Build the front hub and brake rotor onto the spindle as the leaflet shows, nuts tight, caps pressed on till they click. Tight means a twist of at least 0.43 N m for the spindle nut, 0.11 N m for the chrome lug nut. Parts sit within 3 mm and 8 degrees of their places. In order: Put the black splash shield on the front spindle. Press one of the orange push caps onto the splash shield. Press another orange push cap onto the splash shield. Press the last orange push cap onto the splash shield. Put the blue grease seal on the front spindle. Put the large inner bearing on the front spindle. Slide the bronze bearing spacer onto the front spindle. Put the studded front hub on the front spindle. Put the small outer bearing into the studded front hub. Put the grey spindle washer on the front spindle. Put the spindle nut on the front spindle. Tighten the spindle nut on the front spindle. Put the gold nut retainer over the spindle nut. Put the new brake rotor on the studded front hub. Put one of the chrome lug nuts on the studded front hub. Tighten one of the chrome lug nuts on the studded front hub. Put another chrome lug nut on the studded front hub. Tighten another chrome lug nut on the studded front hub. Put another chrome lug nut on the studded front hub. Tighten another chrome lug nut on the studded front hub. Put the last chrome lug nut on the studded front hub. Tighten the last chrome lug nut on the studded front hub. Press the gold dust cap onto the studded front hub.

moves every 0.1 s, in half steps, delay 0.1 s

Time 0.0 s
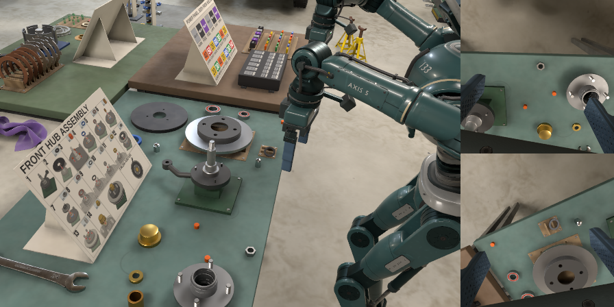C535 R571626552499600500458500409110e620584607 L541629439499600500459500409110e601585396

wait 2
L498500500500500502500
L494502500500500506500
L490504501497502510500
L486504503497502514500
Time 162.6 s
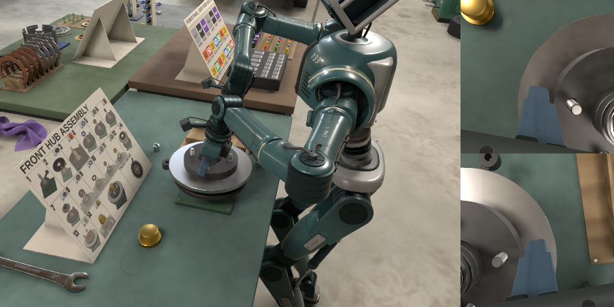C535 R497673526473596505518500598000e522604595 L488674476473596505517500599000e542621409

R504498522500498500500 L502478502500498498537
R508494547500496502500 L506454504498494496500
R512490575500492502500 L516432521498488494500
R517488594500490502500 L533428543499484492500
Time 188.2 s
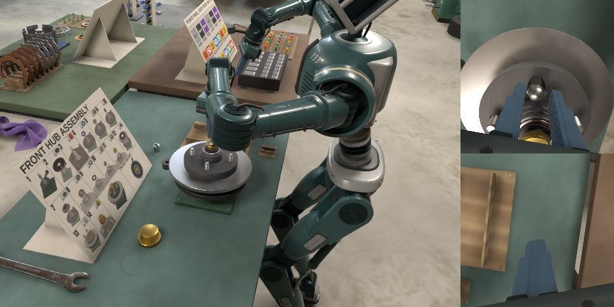C535 R514663617466594496489500599000e588609669 L497669514500600500599500485026e506614440

L500500500500388502500e502494498
L500502500500386502500
L500506500500386500500
L500512500500386500500
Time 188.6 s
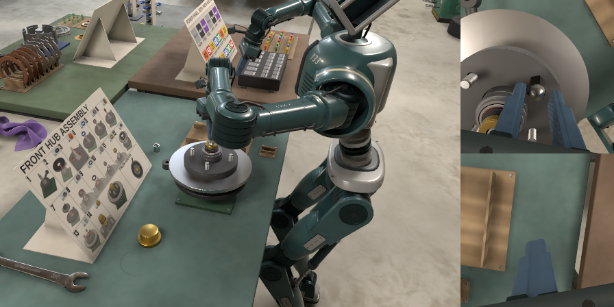C535 R514663617466594496489500599000e588609669 L497669514500600500584500554026e506613440

L500520500500386500500e500500498
L500524500500394500500
L500516500500434500500
L500508500498476500474
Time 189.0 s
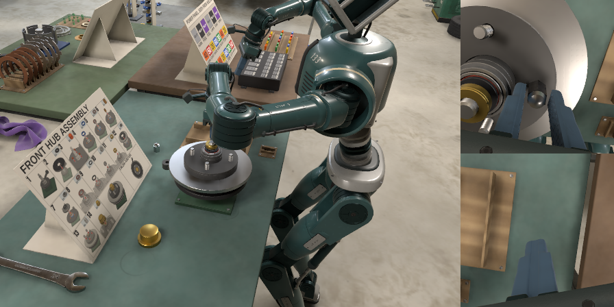C535 R514663617466594496489500599000e588609669 L497674514500600500519500598026e506614440

hold
L500500500500500500500
hold
hold
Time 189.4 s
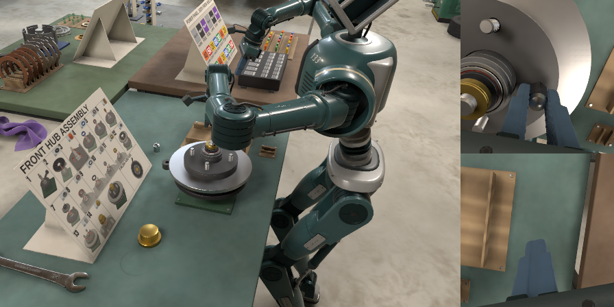C535 R514663617466594496489500599000e588609669 L497674514500600500517500599018e506614440

hold
L500500500500544500500
L500500502500588500500
L500500502502606500500
L500500502502606500500e500500502
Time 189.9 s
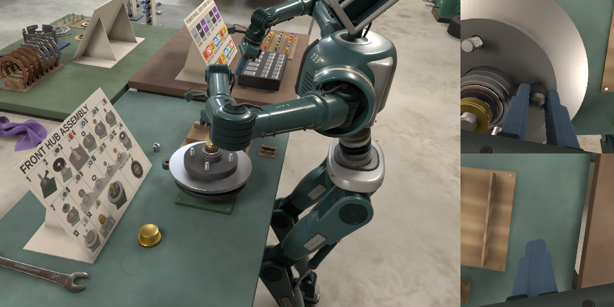C535 R514663617466594496489500599000e588609669 L497674514500600499555501584018e506614440

L500500502502604498500
L500500502502604498500
L498500502502606498500
L498500502502608498500e502498498
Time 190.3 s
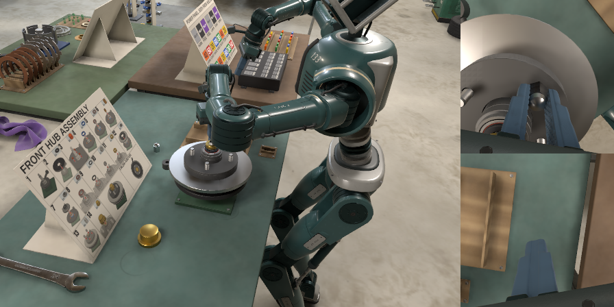C535 R514663617466594496489500599000e588609669 L497674514499600500599501512018e506615440

L498500502500606498500
L498500502500606498500
L498500502502606498500
L498500502500604498500
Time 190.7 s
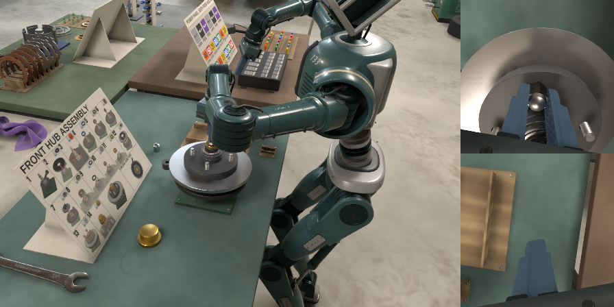C535 R514663617466594496489500599000e588610669 L497674514499600500579501438018e506616440

L498500502500606498500e498500504
L498500502500602496500
L498500502500574498500
L498500502500542498500
